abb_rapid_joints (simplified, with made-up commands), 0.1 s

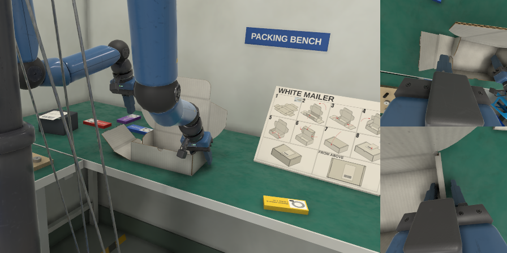R joints -20 6 67 -17 -44 15, 542 -96 24, 53 -2 -85, 20 -97 15, 36. L joints -4 -3 106 -2 -87 15, 479 190 161, 30 0 -96, 18 -98 5, 0. Torso joints 835. Base. Camera -427 -645 502, 80 51 -31, 55 -83 6
T_ROB_R: MoveAbsJ [-19.9,6.2,66.6,-16.5,-44.1,15.0], v10, fine, tool0;
T_ROB_R: g_MoveTo 36.3;
T_ROB_L: MoveAbsJ [-4.5,-2.7,106.3,-1.6,-86.6,14.9], v10, fine, tool0;
T_ROB_L: g_MoveTo 0.0;
Set_torso [834.9];
Set_base [0.0,0.0,0.0];

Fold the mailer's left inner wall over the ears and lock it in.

T_ROB_R: MoveAbsJ [-20.7,7.0,63.3,-20.1,-41.4,19.5], v150, fine, tool0;
T_ROB_L: MoveAbsJ [-3.3,-2.6,105.9,-0.8,-85.9,13.9], v50, fine, tool0;
T_ROB_L: g_MoveTo 40.0;
